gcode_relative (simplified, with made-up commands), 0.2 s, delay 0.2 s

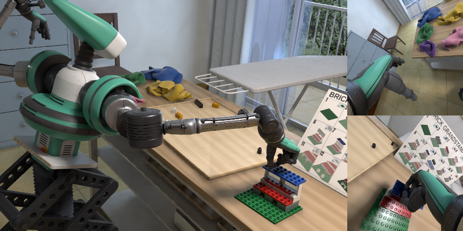R 362 -677 93, 1 1 -100, 99 -13 1, 0, tips 17 38 106, 19 57 108, 6 43 70, -10 40 62, -21 40 56. L 196 471 289, -2 0 -100, -90 -43 2, 96, tips 15 12 123, 21 -106 124, 4 -106 125, -13 -107 122, -28 -104 102. Base. Camera -658 -1230 719, 66 65 -39, 72 -70 5

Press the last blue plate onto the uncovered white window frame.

T1 G91 G1 X0.0 Y0.0 Z3.9 A0.0 B0.0 C0.0 S0.2
T1 M100 (middle) 0.0 0.0 1.2
T1 M100 (ring) 0.0 -0.1 1.0
